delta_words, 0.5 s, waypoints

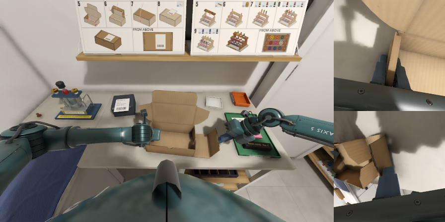R 229 483 288, -56 82 7, 82 57 -9, 0. L -81 523 353, 2 82 56, 99 5 -11, 13. Base. Head 0 46. Camera 546, 0 72 70, 100 0 0

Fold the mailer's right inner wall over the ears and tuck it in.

R left 12 down 34 away 2 tipleft 3 L down 10 tipaway 1 close 1 B500500500 E495498
